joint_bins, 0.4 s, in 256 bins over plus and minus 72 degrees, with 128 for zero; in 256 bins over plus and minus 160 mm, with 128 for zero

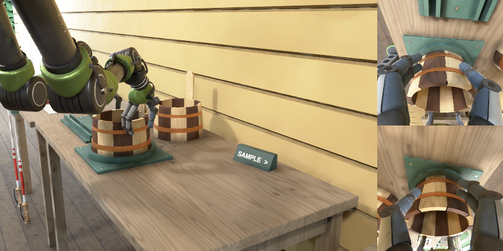R joints -52 33 67 -18 -62 -138, 503 291 131, -3 16 -99, -96 -28 -2, 72, tips 0 -48 146, 12 42 147, -12 41 147. L joints 47 14 95 35 -86 140, 469 528 128, 1 -16 -99, 100 -1 1, 73, tips 0 47 145, 12 -43 147, -12 -43 147. Torso joints 685. Base. Camera 16 -840 481, 49 83 -27, 86 -51 0

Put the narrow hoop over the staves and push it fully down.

129 114 163 131 119 125 143 128 131 128 128 128 128 128 128 128 138 134 131 140 116 131 144 128 125 128 128 128 128 128 128 128 128 128 128 128
